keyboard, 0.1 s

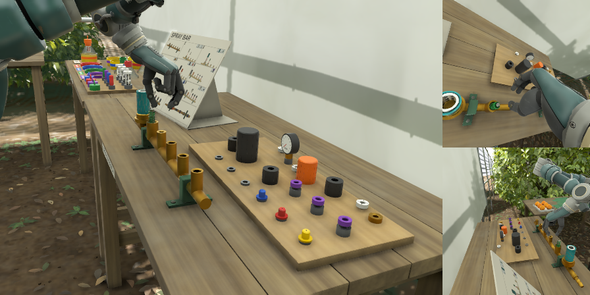R -133 226 924, 0 100 -1, 100 0 -1, 24, tips 15 27 125, 24 66 125, 6 67 125, -10 42 64, -22 39 59. Base. Camera 369, 1 34 94, 100 -4 0

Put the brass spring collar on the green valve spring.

> d1 f1 s1 ring 0 -1 0
